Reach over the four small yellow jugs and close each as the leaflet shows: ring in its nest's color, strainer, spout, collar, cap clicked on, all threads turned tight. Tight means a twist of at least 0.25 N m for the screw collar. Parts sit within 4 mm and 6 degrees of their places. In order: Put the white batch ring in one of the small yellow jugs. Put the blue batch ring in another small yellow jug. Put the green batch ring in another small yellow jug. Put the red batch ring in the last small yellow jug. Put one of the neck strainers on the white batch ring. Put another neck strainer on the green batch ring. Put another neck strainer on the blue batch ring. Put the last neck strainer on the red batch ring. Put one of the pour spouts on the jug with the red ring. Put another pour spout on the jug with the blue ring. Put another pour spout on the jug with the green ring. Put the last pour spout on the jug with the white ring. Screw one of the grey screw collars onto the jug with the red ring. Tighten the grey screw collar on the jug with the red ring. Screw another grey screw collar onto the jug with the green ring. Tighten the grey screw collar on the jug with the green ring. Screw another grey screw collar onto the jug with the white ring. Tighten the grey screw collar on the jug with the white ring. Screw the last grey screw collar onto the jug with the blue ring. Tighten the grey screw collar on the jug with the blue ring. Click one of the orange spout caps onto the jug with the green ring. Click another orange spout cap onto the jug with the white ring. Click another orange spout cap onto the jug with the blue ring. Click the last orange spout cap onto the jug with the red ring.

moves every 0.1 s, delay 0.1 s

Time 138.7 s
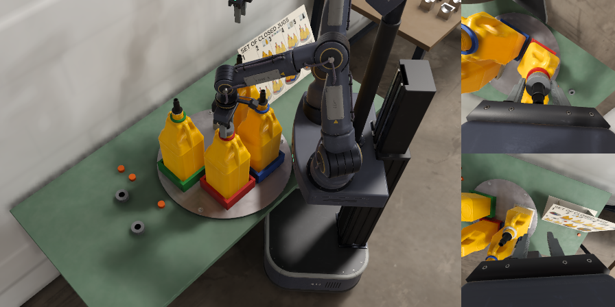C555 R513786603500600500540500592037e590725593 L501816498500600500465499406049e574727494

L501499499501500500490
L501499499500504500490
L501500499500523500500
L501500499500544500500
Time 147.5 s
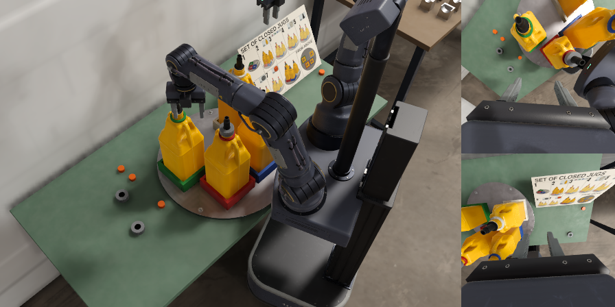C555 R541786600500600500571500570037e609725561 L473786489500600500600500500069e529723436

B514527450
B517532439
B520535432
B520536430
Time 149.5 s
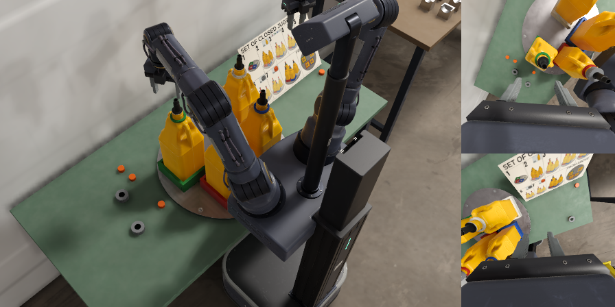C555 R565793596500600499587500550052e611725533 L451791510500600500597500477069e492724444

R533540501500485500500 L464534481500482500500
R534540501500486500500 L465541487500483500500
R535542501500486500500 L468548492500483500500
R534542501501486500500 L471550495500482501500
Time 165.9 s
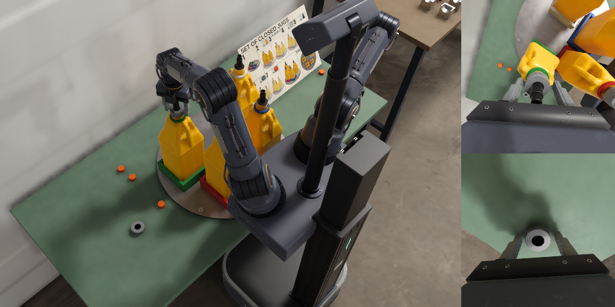C555 R634908601500600500492500600069e635775577 L459816517500600500599500489062e496724457

L500499499500444500500e513499510
L500499498500444500500
L500500498500443500500
L500500498501444500500
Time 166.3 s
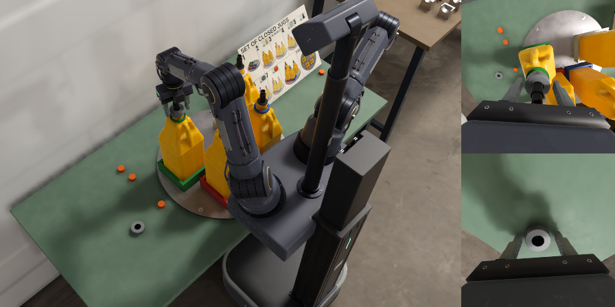C555 R634908601500600500492500600069e634775577 L459816517500600500577500563062e501724461

L500500499501444500500e516500513
L500499499500444500500
L500500499500444500500
L500500498500443500500
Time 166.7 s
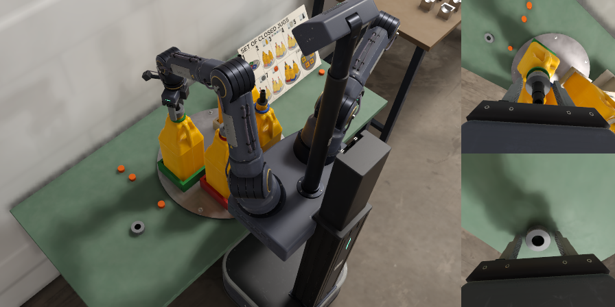C555 R634908601500600500492500600069e634775577 L459816518500600500508500600062e508724466

L500500498500444500500
L500499498500445500500e520505518
L500499499501444500500
L500499499501443500500
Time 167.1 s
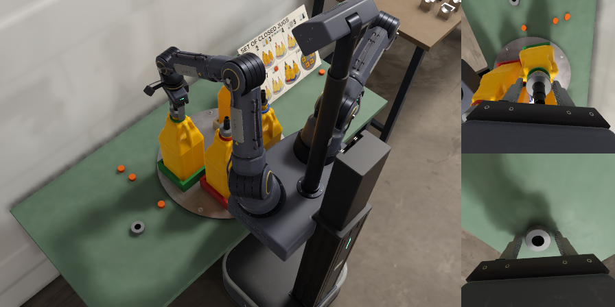C555 R634908601500600500492500600069e634775577 L459816517500600500434500575062e515726473

L500500498500444500500
L500500498500445500500
L500500499500444500500
L500500498500443500500e520516525
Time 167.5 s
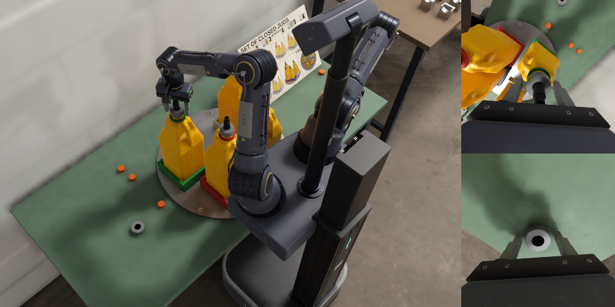C555 R634908601500600500492500600069e634775577 L459816517500600500400500503062e523730481

L500500498500445500500
L500500499500445500500
L500499499500447500500
L499499498500465500500
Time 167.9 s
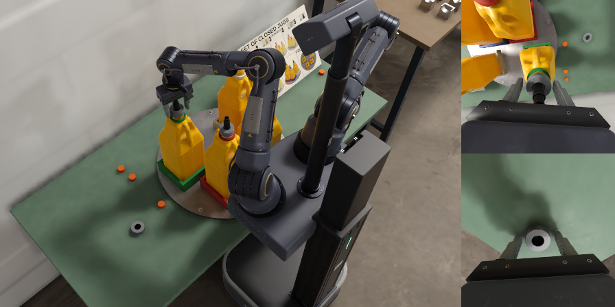C555 R634908601500600500492500600069e634775577 L459816517500600500427500432062e529737491

hold
L500500498500498500500
hold
hold
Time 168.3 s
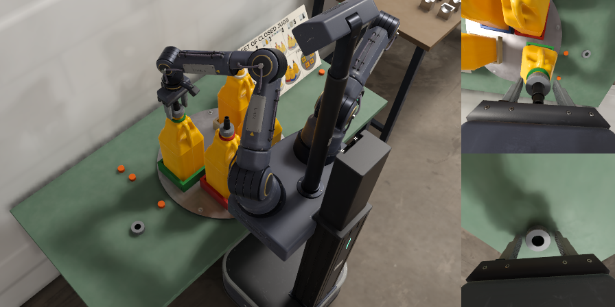C555 R634908601500600500492500600069e634775577 L459816517500600500436500423062e530738492

L500500498500501500460
L500500498500500500460
L500499498501500500460
hold
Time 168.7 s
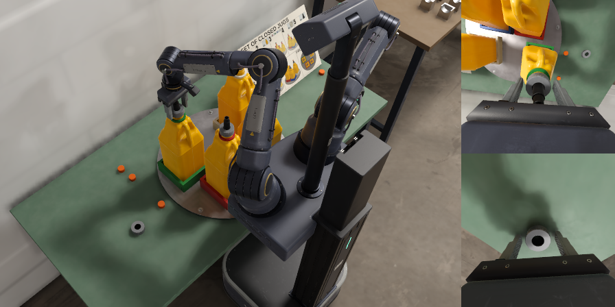C555 R634908601500600500492500600069e634775577 L459816517500600500435500424050e530738492

L500499499500500500460
L500500499500500500490
L500500499500504500490
L500500498500523500490
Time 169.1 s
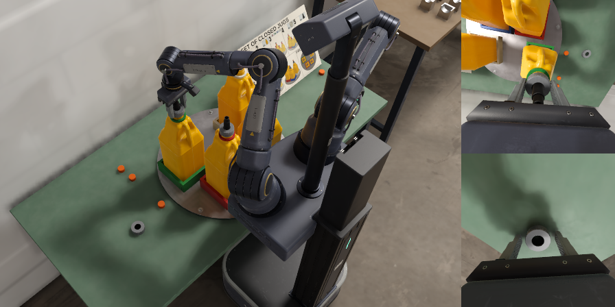C555 R634908601500600500492500600069e634775577 L459816517500600500434500425049e530738492

L500501498500544500500
L500501498500555500500
L500501499500558500500e485485480
L500501499500557500500
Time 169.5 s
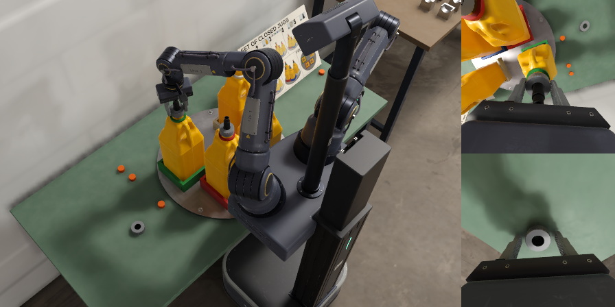C555 R633908601500600500492500600069e634775577 L459816517500600500401500485049e525731484

L500501499500557500500
L500501498500557500500
L500501498500557500500
L501501498500558500500
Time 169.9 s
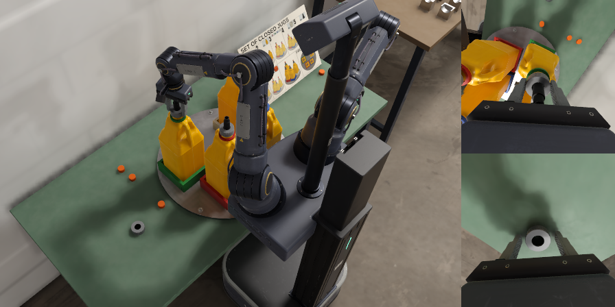C555 R634908601500600500492500600069e634775577 L459816517500600500428500570049e517726475

L501501499500558500500
L501501499500557500500
L500502498500558500500e482497485
L500502498500558499500
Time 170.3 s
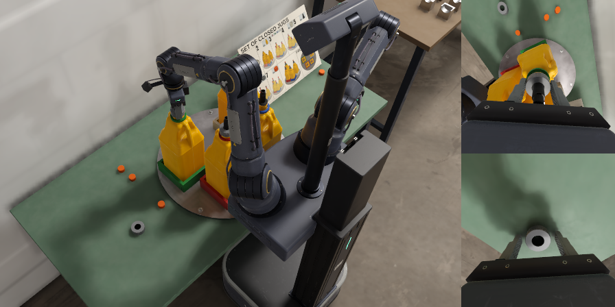C555 R634908601500600500492500600069e635775577 L459816517499600500491500600049e509724467

L501502498500559500500
L501501498500558500500
L501501498500558500500
L500502498500558499500e487501492
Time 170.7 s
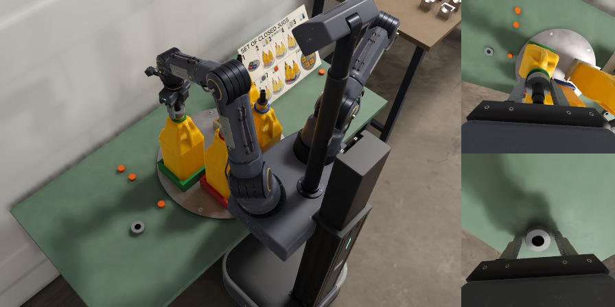C555 R634908601500600500492500600069e635775577 L459817517499600500568500574049e502724461

L500502498499557500500
L501501498499558500500
L500501497500557500500
L500501497500557500500
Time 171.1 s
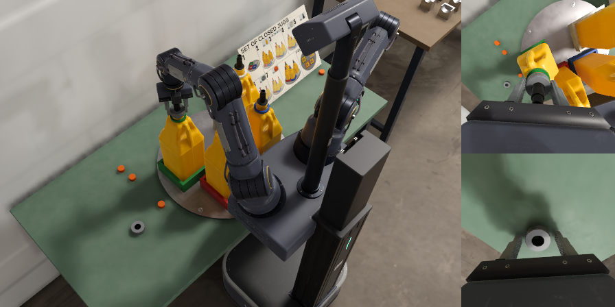C555 R634908601500600500492501600069e635775577 L459817518500600500600500501049e497724457

L500502498500558500500
L500502498499557500500
L500501498499558500500
L499501497500558500500e492501497
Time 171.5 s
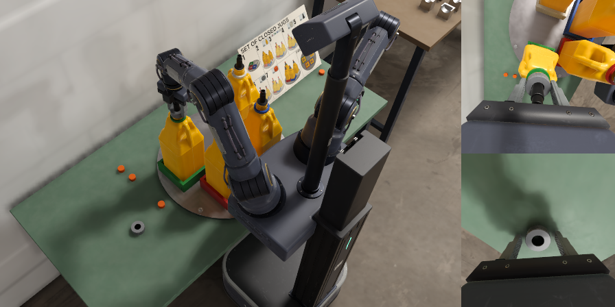C555 R634908601500600500492500600069e635775577 L459817518500600500561500421049e492725454

L500501497500558500500
L500501498500556500500
L500501499500557500500
L499501499500557500500
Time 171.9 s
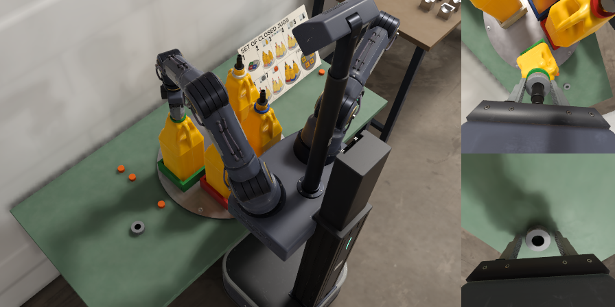C555 R634908601500600500492500600069e634775577 L459817517500600500484500401049e489725452

L499501499500557500500
L500501499500557500500
L500501499500554500500
L500501499500535500500
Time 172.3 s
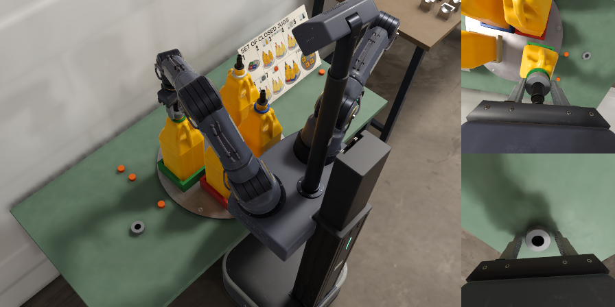C555 R633908601500600500492500600069e634775577 L459817517500600500425500434048e485727451

L500501499501516500500
hold
hold
R500499499500500500460 L501501498500502500517
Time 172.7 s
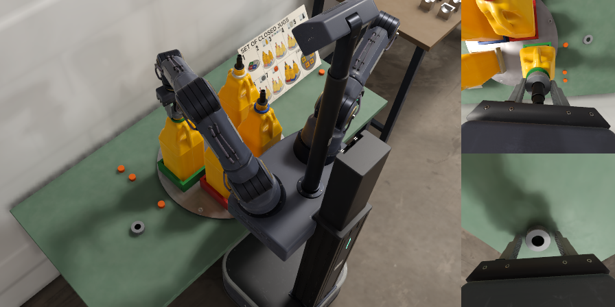C555 R634908601500600500492500600069e635775577 L459817517500600500418500443048e484727450

R500499499500500500460
R500499499501500500460
R500499499501500500460
R500499498500500500460
R500499499500500500490
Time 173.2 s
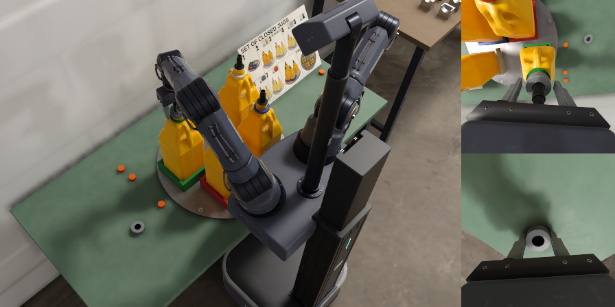C555 R634908601500600500492500600049e635775577 L459818517500600500417500444066e484727450

R500499499500500500490
R500499499500500500490
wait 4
R499488499500494500500 L500499499500477500500e506499504
R495478498500487500500 L500499499500454500500
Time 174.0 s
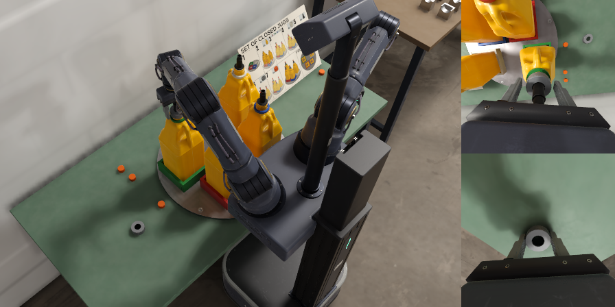C555 R633907601500600500489500599049e635774577 L459818517500600500423500436066e485727450

R480477493500482500500 L500499498500444500500
R463483488500481500500 L499498498500446500500
R450488485500480500500 L499489499500458500500
R447489484500480500500 L500476499500474500500
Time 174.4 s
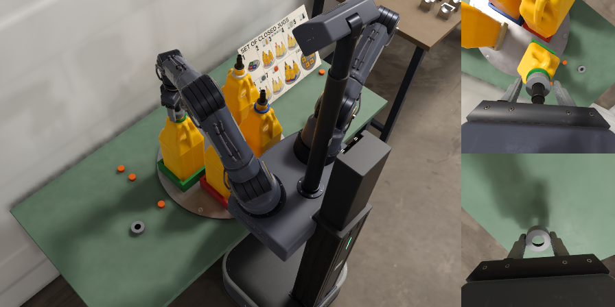C555 R623900598500600500466500594049e626765577 L459817517500600500480500402066e488726452

R446488483500480501500 L501462498501481500500
R445486483500480501500 L501454495500482500503
R447483485500481500500 L504456483500482500500
R447480486500480500500 L507464469500481500500
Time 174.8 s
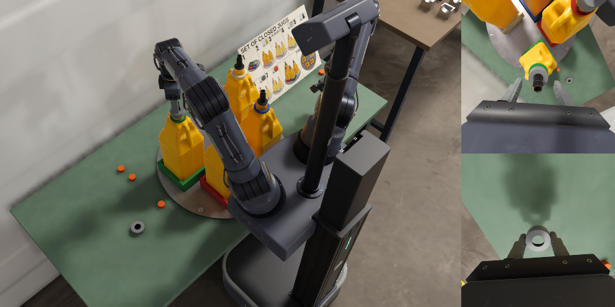C555 R601895591500600500441500581049e607758580 L459801516500600500508500400066e492724445

R449475486500480500500 L507481454500480499500
R451472487500480500500 L504499448500480499500
R453468489500480500500 L496519451500481500500
R455465490500480500500 L490533459499481500500
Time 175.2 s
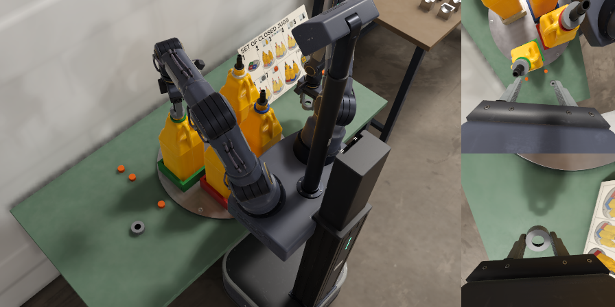C555 R578883586500600500418500558049e595749575 L461798496500600501539501408069e496723428

R459461492499480500500 L485541467499481500500
R461457493499480500500 L482545471500480500500
R465454494500480501500 L480545474500481500500
R469453495500480501500 L479545477500481500500
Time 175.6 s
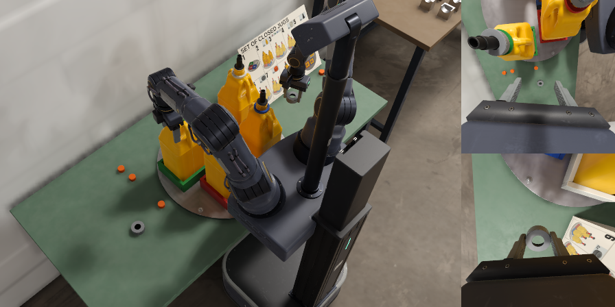C555 R563868583500600500407500535049e597739565 L455813485500600500561500420069e495723427

R473451497499480500500 L478545479500481500500
R475448498499480500500 L477546479500481500500e485502528
R477446498500480500500 L476546479500481501500
R480446498500480500500 L475545479500480501500
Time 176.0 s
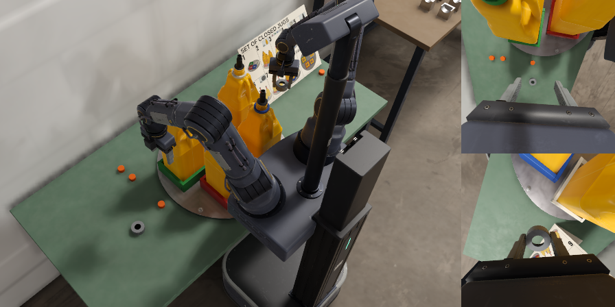C555 R552848582500600500400500508049e601732555 L445832477501600500580499439069e489725437

R482445499500480500500 L474545479500480501500
R482445499499481501500 L474544479500481501500
R482444499499480500500 L473544478500481501500
R483445498500480500500 L474543478500481500500
